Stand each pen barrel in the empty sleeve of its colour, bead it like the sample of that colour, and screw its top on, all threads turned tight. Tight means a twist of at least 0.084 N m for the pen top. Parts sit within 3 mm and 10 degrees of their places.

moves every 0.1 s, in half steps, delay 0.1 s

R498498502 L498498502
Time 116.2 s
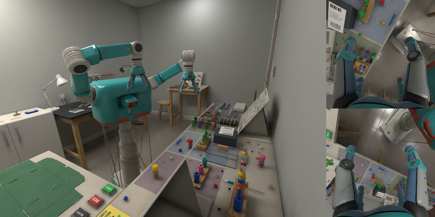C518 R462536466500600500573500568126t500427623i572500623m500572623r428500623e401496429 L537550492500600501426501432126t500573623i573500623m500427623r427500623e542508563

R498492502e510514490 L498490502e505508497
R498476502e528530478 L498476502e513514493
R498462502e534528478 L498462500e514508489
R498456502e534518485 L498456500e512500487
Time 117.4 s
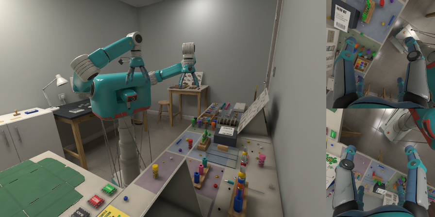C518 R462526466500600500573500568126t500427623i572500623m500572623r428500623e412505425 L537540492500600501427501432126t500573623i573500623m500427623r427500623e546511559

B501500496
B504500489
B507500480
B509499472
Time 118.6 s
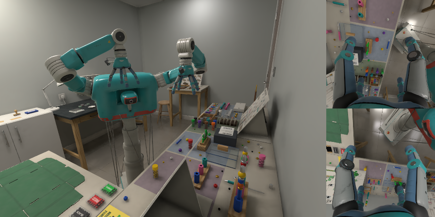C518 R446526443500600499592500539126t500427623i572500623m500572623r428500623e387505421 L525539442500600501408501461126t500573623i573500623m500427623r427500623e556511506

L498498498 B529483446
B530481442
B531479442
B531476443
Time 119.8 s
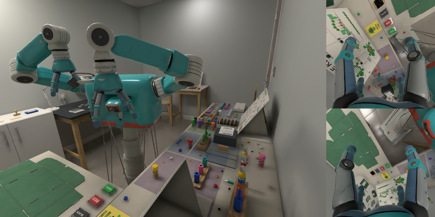C518 R395526410500600500595500470126t500427623i572500623m500572623r428500623e336505432 L455540358501600500405501530126t500573623i573500623m500427623r427500623e520511387

B520455467
B517454471
B514452477
B512450484
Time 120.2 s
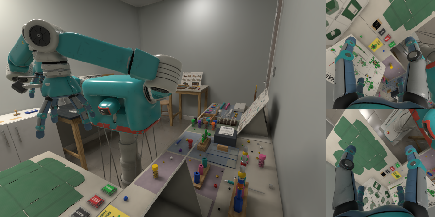C518 R380526407500600500589500454126t500427623i572500623m500572623r428500623e326505439 L430540345501600500411501546126t500573623i573500623m500427623r427500623e499511362

B509449491
B506447498
L505496503 B503446505
B500445513
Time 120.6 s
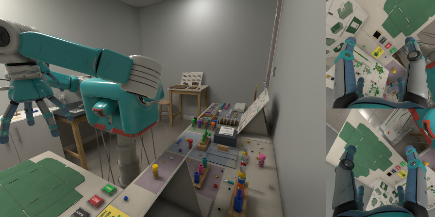C518 R372526406500600500585500447126t500427623i572500623m500572623r428500623e320505443 L417540340501600500415501553126t500573623i573500623m500427623r427500623e485511350

B497445514
B492447495
L497498505 B486449477
B480450476
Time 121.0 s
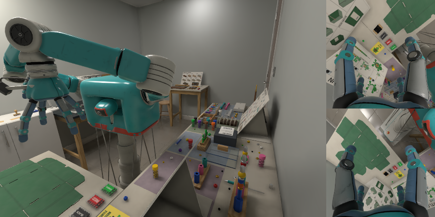C518 R378526405499600500588501453126t500427623i572500623m500572623r428500623e322505438 L427540343501600500412501547126t500573623i573500623m500427623r427500623e493511355

B474451476
B468451476
B462452475
B455453475
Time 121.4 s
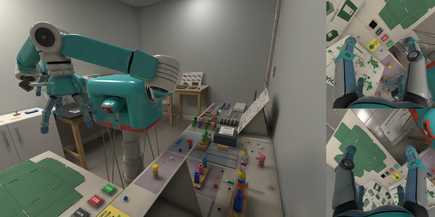C518 R383526416500600500588500453126t500427623i572500623m500572623r428500623e327505448 L433540354501600500412501547126t500573623i573500623m500427623r427500623e498511365

B450454475
B445455475
L500496502 B440456474
B436458474
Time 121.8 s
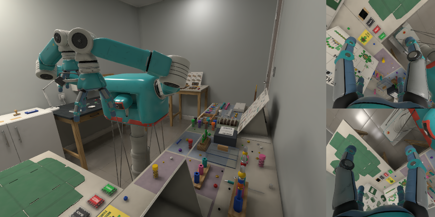C518 R394526435500600500588500453126t500427623i572500623m500572623r428500623e338505466 L444540373501600500412501547126t500573623i573500623m500427623r427500623e508511384

B433459474
B431460473
B429462473
B428463473
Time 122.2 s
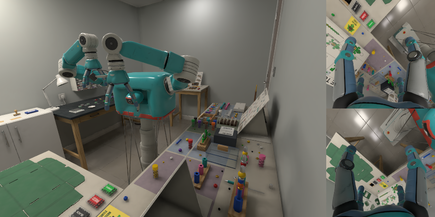C518 R408526461500600500588500453126t500427623i572500623m500572623r428500623e351505492 L457539399501600500412501547126t500573623i573500623m500427623r427500623e522511409

B428465472
B427466472
B428468472
B430469472
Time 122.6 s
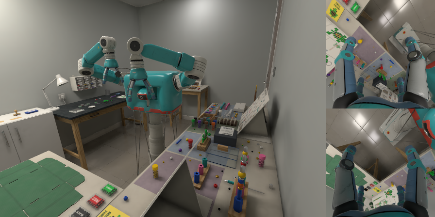C518 R423526489500600500588500453126t500427623i572500623m500572623r428500623e366505520 L472540427501600500412501547126t500573623i573500623m500427623r427500623e537511437

B432471472
B435472471
B439473471
B443474472
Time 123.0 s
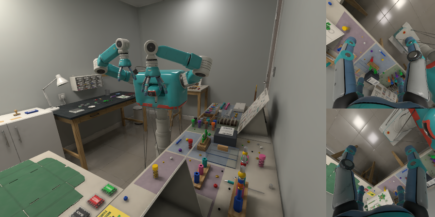C518 R437526515499600500588500453126t500427623i572500623m500572623r428500623e381505546 L486539452501600500412501548126t500573623i573500623m500427623r427500623e551511463

B447475472
B452476472
B458477471
B464478471
